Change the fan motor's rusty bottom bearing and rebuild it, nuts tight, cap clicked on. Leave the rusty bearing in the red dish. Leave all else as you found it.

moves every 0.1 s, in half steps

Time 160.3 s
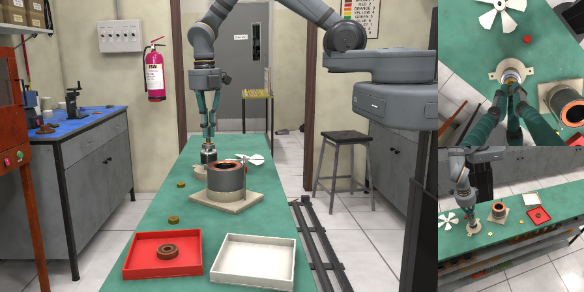C514 R488557524500600500599500489010e531444512

hold
hold
hold
hold
hold
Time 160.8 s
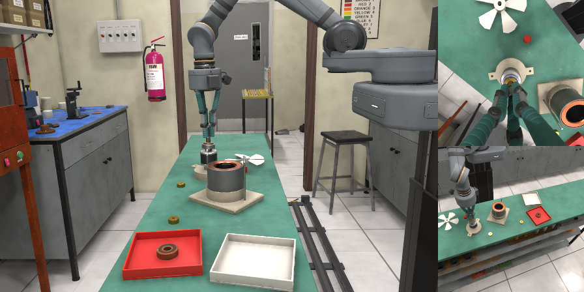C514 R488557524500600500599500489009e531444512

hold
R500482500
R499460498
R500430492
R505408482
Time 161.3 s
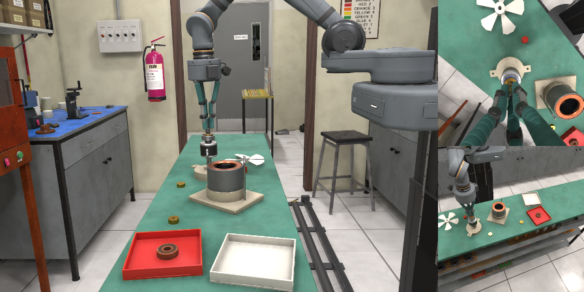C514 R489548523501600500599499489009e534441511

R509406463
R514416443
R518428423
R521436414
R523446407
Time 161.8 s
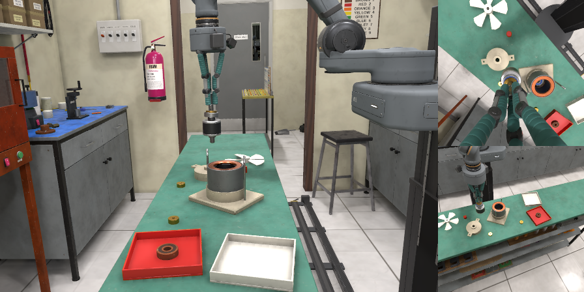C514 R493528505500600501599500489009e545430501

R524456404
R526466402
R525476400
R524492404
R522506416
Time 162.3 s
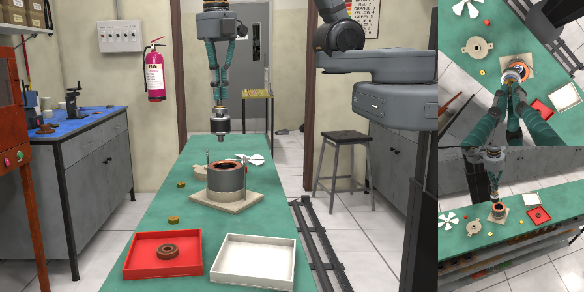C514 R499523479500600501599500489009e552425488

R514524445
R508536472
R504542492
R503536501
R503518501
